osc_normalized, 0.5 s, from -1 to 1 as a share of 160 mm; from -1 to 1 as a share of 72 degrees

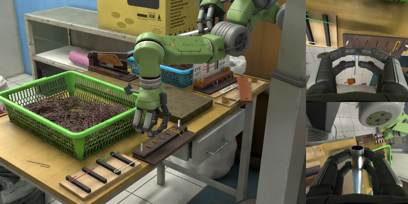R 225 144 280, -45 45 -77, -11 83 55, 0, tips 19 -6 146, 18 2 145, -18 4 145, -18 -4 145. L 49 476 72, -2 -2 -100, 41 -91 1, 4, tips 18 12 129, 18 -8 128, -18 -11 130, -18 11 129. Base. Camera -819 983 621, 79 -46 -41, -51 -86 -1

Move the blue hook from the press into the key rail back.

[0.000, 0.000, 0.000, 0.000, 0.000, 0.000, 1.00, 0.000, 0.000, 0.000, 0.000, 0.000, 0.000, 0.000, 0.000, 0.000, 0.000, 0.000, 0.000, 0.000, -0.001, -0.019, 0.000, 0.000, 0.000, 0.93, 0.000, 0.000, 0.000, 0.000, 0.000, 0.000, 0.000, 0.000, 0.000, 0.000, 0.000, 0.000, 0.000, 0.000, 0.000]
